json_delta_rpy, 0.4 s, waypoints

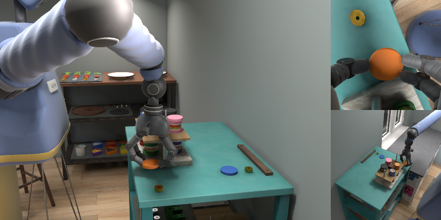R 502 -264 54, -4 3 -100, -91 41 5, 49, tips 0 -37 161, 15 34 161, -15 34 161. Base. Camera 454 -1282 530, 9 96 -27, 100 -9 0

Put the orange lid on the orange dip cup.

{"arm": {"position": {"x": 2.2, "y": 34.1, "z": 156.3}, "rotation": {"roll": 0.0, "pitch": 0.7, "yaw": -2.7}, "grip": 0.22, "thumb": {"thumb_x": 0.0, "thumb_y": 12.9, "thumb_z": -4.0}, "index": {"index_x": 0.0, "index_y": -12.0, "index_z": -4.1}, "middle": {"middle_x": 0.0, "middle_y": -12.0, "middle_z": -4.2}}, "base": {"forward": 0.1, "left": 0.0, "turn_left": 0.0}}
